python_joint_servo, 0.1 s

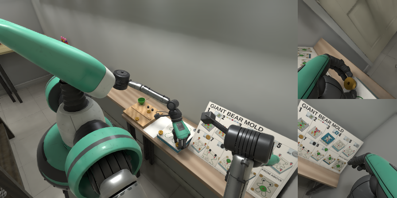R joints 2 66 46 128 78 -106 20, 338 -399 369, 0 0 -100, 100 0 0, 96, tips 15 -12 123, 21 106 124, 4 106 125, -13 107 122, -28 104 102. L joints 78 22 -96 86 103 -50 -47, 416 -76 68, 1 1 -100, 19 98 1, 27, tips 16 -26 124, 24 -68 125, 7 -68 125, -9 -41 57, -22 -42 51. Torso joints 347. Base. Camera -12 -479 810, 42 68 -60, 83 -55 -3
right.servo_j([0.033, 1.148, 0.805, 2.231, 1.370, -1.857, 0.348])
right.gripper.move(0.096)
right.move_thumb(0.015, -0.012, 0.123)
right.move_index(0.021, 0.106, 0.124)
right.move_middle(0.004, 0.106, 0.125)
right.move_ring(-0.013, 0.107, 0.122)
right.move_little(-0.028, 0.104, 0.102)
left.servo_j([1.356, 0.379, -1.669, 1.496, 1.805, -0.873, -0.820])
left.gripper.move(0.027)
left.move_thumb(0.016, -0.026, 0.124)
left.move_index(0.024, -0.068, 0.125)
left.move_middle(0.007, -0.068, 0.125)
left.move_ring(-0.009, -0.041, 0.057)
left.move_little(-0.022, -0.042, 0.051)
torso.move(0.347)
base.move(0.000, 0.000, 0.000)

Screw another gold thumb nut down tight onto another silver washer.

right.servo_j([0.033, 1.149, 0.804, 2.232, 1.369, -1.856, 0.348])
left.servo_j([1.442, 0.441, -1.798, 1.677, 1.485, -0.662, -0.168])
left.gripper.move(0.028)
left.move_thumb(0.015, -0.025, 0.124)
left.move_middle(0.007, -0.069, 0.125)
left.move_ring(-0.010, -0.040, 0.064)
left.move_little(-0.022, -0.040, 0.055)
